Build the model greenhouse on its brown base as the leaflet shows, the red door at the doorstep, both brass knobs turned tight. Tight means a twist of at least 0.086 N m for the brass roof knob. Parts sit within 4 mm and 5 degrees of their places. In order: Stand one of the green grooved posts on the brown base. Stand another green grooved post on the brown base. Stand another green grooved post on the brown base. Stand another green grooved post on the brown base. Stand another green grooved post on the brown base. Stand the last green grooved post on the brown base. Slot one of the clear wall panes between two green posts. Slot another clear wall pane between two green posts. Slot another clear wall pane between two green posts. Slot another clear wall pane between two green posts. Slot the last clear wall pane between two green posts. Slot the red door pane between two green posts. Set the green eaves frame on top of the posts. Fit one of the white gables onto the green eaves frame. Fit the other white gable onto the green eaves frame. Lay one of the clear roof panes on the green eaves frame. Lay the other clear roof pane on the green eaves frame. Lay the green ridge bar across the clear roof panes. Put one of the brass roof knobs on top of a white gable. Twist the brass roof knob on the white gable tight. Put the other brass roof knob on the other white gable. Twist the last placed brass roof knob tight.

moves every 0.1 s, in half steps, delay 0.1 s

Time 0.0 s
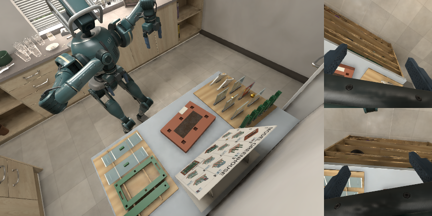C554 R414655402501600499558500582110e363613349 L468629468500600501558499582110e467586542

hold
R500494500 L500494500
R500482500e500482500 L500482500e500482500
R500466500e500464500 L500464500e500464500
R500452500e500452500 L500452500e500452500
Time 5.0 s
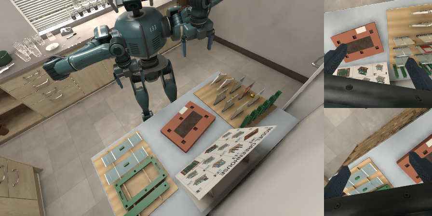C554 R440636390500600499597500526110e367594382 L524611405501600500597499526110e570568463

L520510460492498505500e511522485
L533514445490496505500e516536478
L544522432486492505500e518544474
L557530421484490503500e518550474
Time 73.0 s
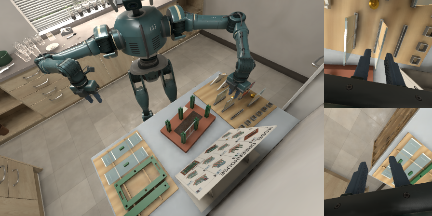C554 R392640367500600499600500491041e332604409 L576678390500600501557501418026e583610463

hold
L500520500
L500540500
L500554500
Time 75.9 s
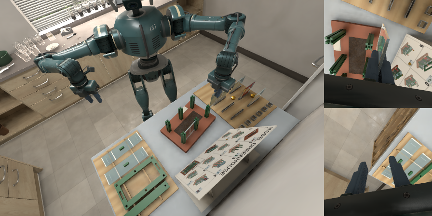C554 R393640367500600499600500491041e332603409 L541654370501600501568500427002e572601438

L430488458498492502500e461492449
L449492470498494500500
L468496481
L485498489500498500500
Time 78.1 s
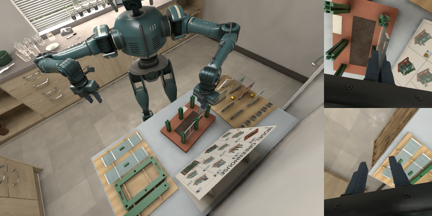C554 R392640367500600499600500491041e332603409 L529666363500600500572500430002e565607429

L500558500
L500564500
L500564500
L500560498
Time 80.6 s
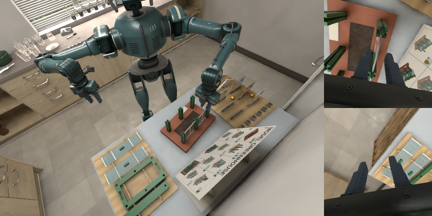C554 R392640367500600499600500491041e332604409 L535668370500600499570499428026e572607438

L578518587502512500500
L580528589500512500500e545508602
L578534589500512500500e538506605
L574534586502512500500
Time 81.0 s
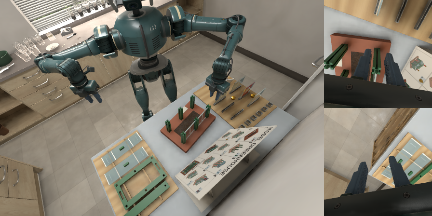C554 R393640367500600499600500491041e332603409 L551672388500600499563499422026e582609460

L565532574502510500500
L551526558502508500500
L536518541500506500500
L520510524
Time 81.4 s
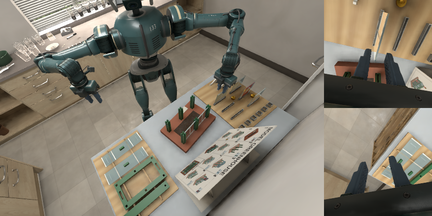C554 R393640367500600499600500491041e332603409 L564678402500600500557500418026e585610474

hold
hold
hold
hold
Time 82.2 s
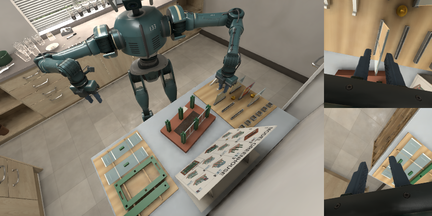C554 R392640367500600499600500491041e332603409 L565682404500600500557500418026e585611475

L500546500
L500534500500500500474
L500520500
L500512500
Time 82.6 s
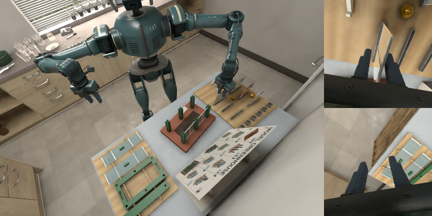C554 R393640367500600499600500491041e332603409 L565693404500600500557500418018e585614473

hold
hold
hold
hold
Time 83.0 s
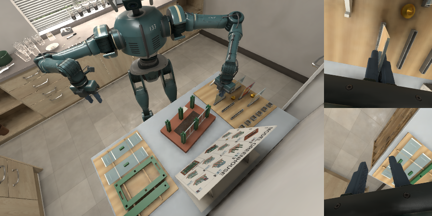C554 R393640367500600499600500491041e332603409 L565693404500600500557500418002e585614473

hold
L500482500
L500460500
L498434498
L494416497500502500500
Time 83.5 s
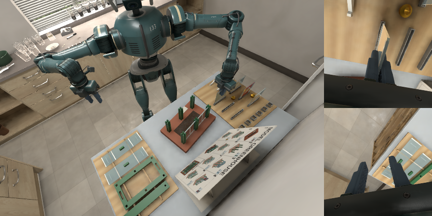C554 R393640367500600499600500491041e332603409 L565688404500600500557500418002e585613474

Re500502500 L487404489502506500500e500474498
L482404484502510500500e499474488
L470406475500516500500e495474470
L459412468500522500500
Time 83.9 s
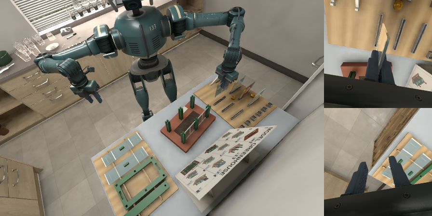C554 R392640367500600499600500491041e332604409 L561666401500600500551500414002e585607472

L444424455502530500500
L430436442500538500500
L420456433500542500500
L413472428500546500500
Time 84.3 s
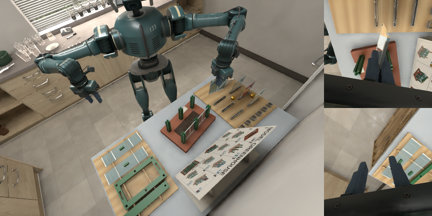C554 R393640367500600499600500491041e332604409 L550653391501600500531500405002e583604461

L407488424500548500500e455482400
L402498421500552502500e447484402
L405502422498550502500
L405502422498550500500
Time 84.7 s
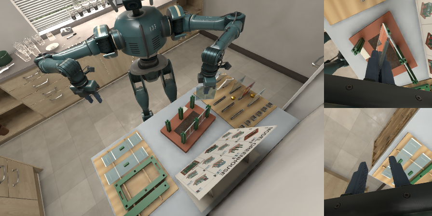C554 R392640367500600499600500491041e332604409 L531651375500600501496501400002e573600440

L402502421498552500500
L402502419500552500500
L402502421498550500500
L405502422498550500500e397498431
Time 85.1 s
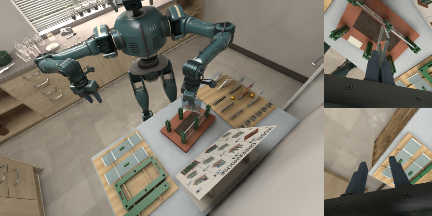C554 R393640367500600499600500491041e332604409 L507652357501600501456501410002e551601417

L420500433498544500500e405496446
L432498442498536500500e414496462
L452500458498526500500
L469500473498518500500
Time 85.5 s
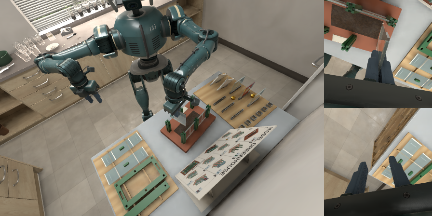C554 R392640367500600499600500491041e332604409 L492652345501600500433501426002e533600408

L487500485
hold
hold
hold
L500516500
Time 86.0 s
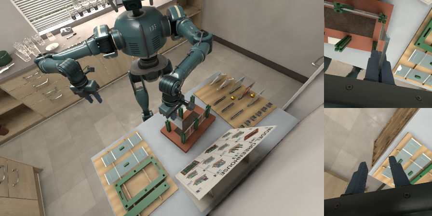C554 R393640367500600499600500491041e332604409 L491652343500600500430500428002e530600407

L500532500
L502542500
L502540498
L500532500
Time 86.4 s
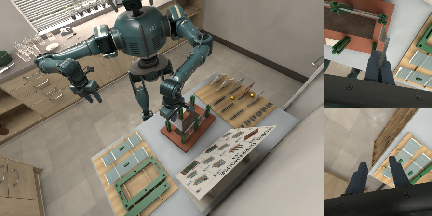C554 R393640367500600499600500491041e332604409 L491657343500600500430500428002e530603407

L500526500
L500514500
hold
hold
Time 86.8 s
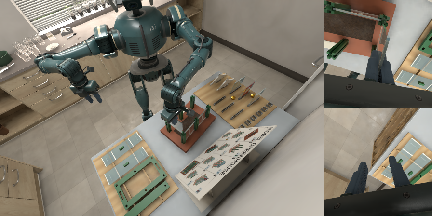C554 R393640367500600499600500491041e332604409 L491663343500600500430500428002e531606406

hold
L500514500
L500532500
L500550500
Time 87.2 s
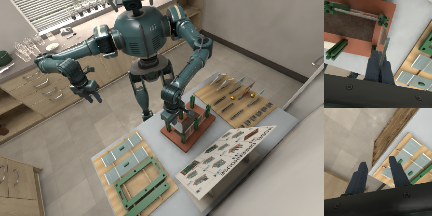C554 R392640367500600499600500491041e332604409 L491665343500600500430500428002e531607406

L500558500
L500564500e498526502
L500564498
L500560500
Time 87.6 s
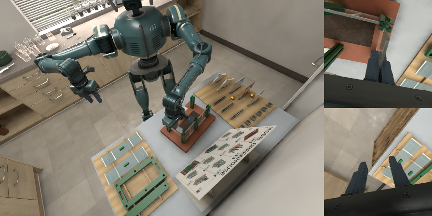C554 R393640367500600499600500491041e332603409 L491678343500600500430500428002e530614406

L500556500
L500540500
L500526500
L500512500
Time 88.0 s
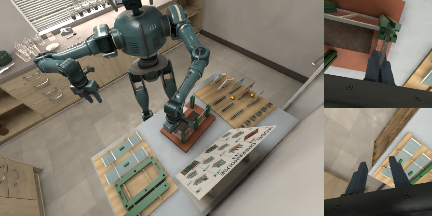C554 R392640367500600499600500491041e332603409 L491687343500600500430500428002e528619407

hold
hold
L500500500500500500524
hold
hold
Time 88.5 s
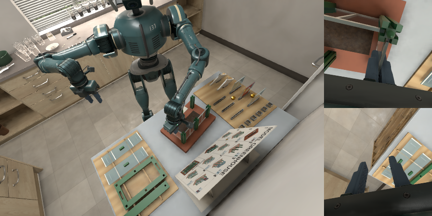C554 R392640367500600499600500491041e332603409 L491688343500600500430500428003e528619407

hold
hold
hold
L500490500
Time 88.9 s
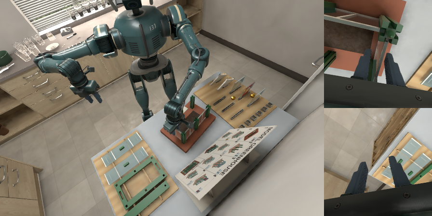C554 R392640367500600499600500491041e332603409 L491688343500600500430500428026e528619407

L500474500
L500452500
L500432500
L508426503500498500500e516456501
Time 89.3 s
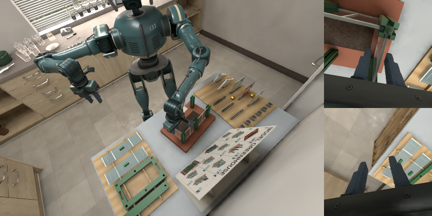C554 R392640367500600499600500491041e332603409 L491683343500600500430500428026e529617407

L521436510500494500500
L548452520500486500500
L573466532500476500500
L592480540502470500500
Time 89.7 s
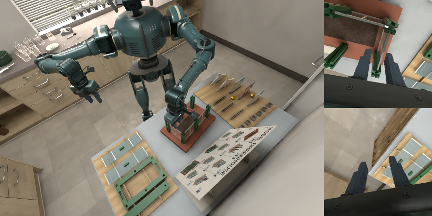C554 R392640367500600499600500491041e332604409 L497669346501600499436500423026e540609410

L600488545502468500500e587488550
L604496545500468500500e585494556
Re502494500 L611502546500466500500e582496563
L613506548502464500500e574502566
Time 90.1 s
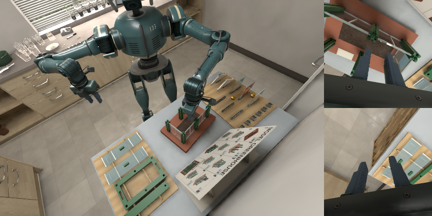C554 R392640367500600499600500491041e332603409 L519666355501600499455500411026e558607422

Re502508496 L611504548502466500500e564502568
L611504548500466500500e560500569
L611506548500466500500e555502571
L611506548500464500500e546504566
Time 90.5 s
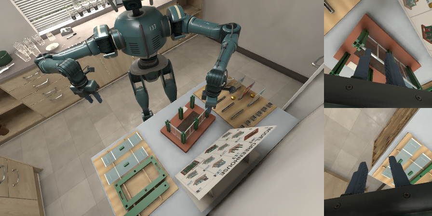C554 R392640367500600499600500491041e332604409 L542668365501600500479500402026e571607437

L611506548502464500500e540504569
L611506548502466500500e534504565
L613506548500466500500e530504562
L611504548500466500500e523498556
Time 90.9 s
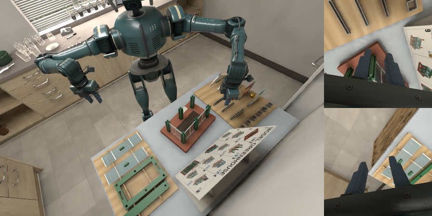C554 R392640367500600499600500491041e332604409 L563669374500600500502500400026e578608447

L613504548500464500500
L609506546500464500500
L609508546500466500500
L607510547500468500500
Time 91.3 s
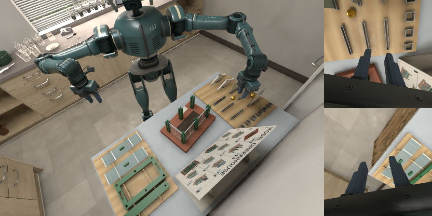C554 R392640367500600499600500491041e332604409 L589670385500600500530500405026e583609460

L604514545500468498500
L594520540502470498500
L579526535502474500500
L558528525500482500500
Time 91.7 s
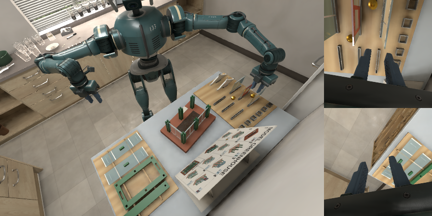C554 R393640367500600499600500491041e332604409 L610673394500600501551501414026e583611463

L535530515500490498500
L515522507500496498500
L504510502e500494500
hold
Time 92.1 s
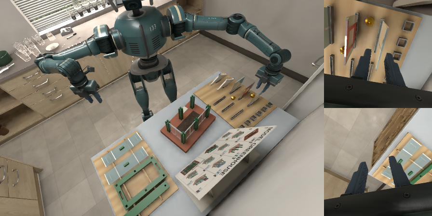C554 R392640367500600499600500491041e332604409 L616679397500600501557500418026e583612463

hold
hold
L500520498
L500540498
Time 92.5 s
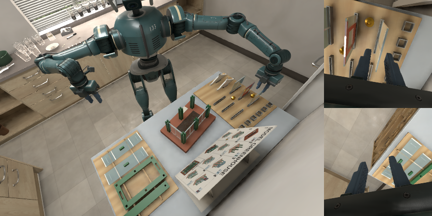C554 R392640367500600499600500491041e332604409 L616678397500600501557500418026e583612463

L500554500
L500554500
L500548500
L500536500500498500474
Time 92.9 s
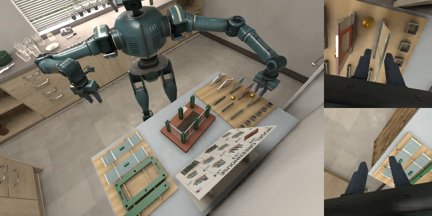C554 R393640367500600499600500491041e332604409 L616689397500600501556500417026e582616460

L500520500
L500510500
hold
hold
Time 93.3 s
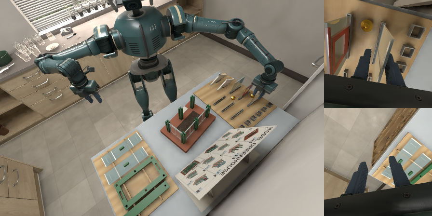C554 R393640367500600499600500491041e332604409 L616693396500600501557500418026e582617460

hold
hold
hold
hold
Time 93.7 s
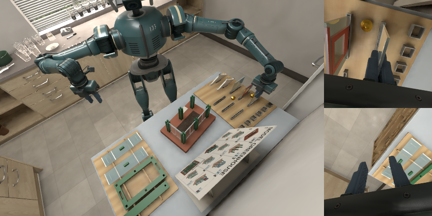C554 R393640367500600499600500491041e332604409 L616694396500600501557500418003e582617460

L500484500
L496466500500502500500
L478454496500510500500
L455450492500520500500
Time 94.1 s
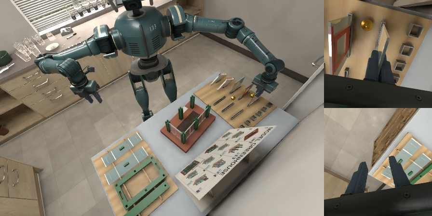C554 R393640367500600499600500491041e332604409 L616689396500600501556500417002e583615462

L431450488500532500500
L410450486500540500500
L398452483500546500500e505478512
L394454482500548502500
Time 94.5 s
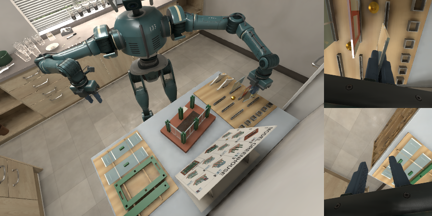C554 R393640367500600499600500491041e332604409 L603680394501600500538500408002e584612466

L388456480502550502500
L386458482502552502500
L382458481500554502500
L384458482500552502500
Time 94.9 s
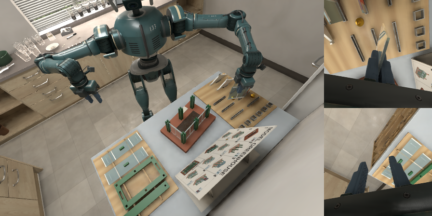C554 R393640367500600499600500491041e332604409 L579670390501600500503500400002e584609465

L382456479500552500500e488482457
L384458480500552500500e486478453
L386458480500552500500e481480445
L388458482500550502500e477480442
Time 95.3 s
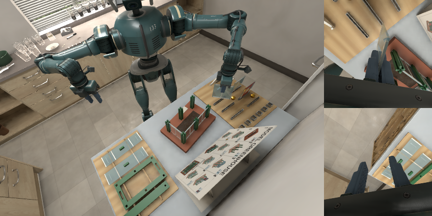C554 R392640367500600499600500491041e332604409 L552660386501600500461500408002e580605454

L398462483500546502500
L416470486500538500500
L439478489500528500500
L461484493500518500500
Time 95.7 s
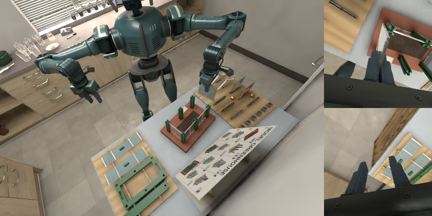C554 R392640367500600499600500491041e332604409 L532653383501600500434500425002e575602443

L482492498500508502500
hold
hold
hold
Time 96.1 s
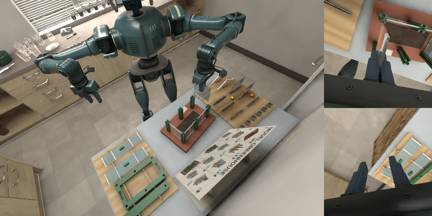C554 R393640367500600499600500491041e332604409 L529652383500600500430500428002e575601442

L500516500
L498532500
L500540500
L500538500
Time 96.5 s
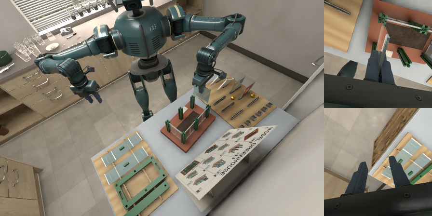C554 R393640367500600499600500491041e332604409 L529657383500600500430500428002e575604442

L500532500
L500526502
L500514500
hold
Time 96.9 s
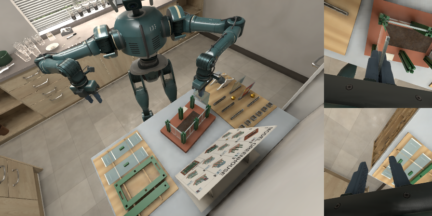C554 R393640367500600499600500491041e332604409 L529662383500600500430500428002e575606442

hold
hold
L500514500
L500532500
L500550500e498512496
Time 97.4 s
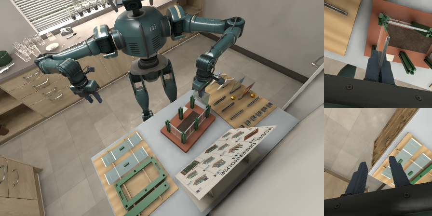C554 R392640367500600499600500491041e332604409 L529665383500600500430500428002e575607442

L500558500
L500562500
L500564500
L500560500
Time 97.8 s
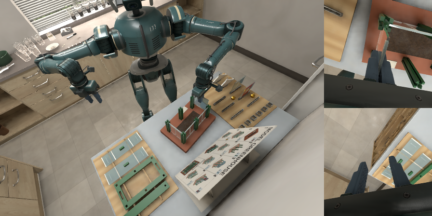C554 R393640367500600499600500491041e332604409 L529678383500600500430500428002e574612441

L500554500
L500540500
L500528500
L500514500
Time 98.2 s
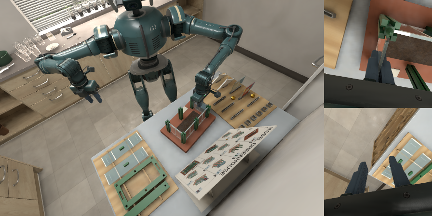C554 R393640367500600499600500491041e332604409 L528686383500600500430500428002e574615441

hold
hold
L500500500500500500524
hold
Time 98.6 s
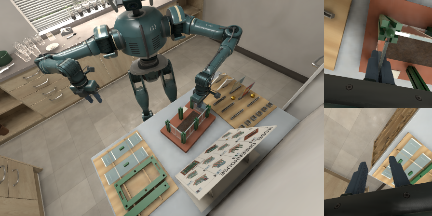C554 R393640367500600499600500491041e332604409 L528688383500600500430500428007e574616441

hold
hold
hold
hold
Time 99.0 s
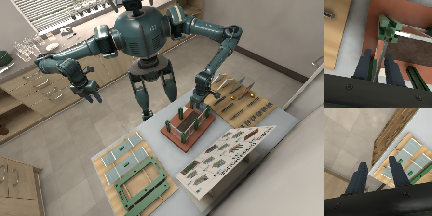C554 R392640367500600499600500491041e332604409 L528688383500600500430500428026e574616441

L500490500
L500472500
L500448500
L500430500e504464504
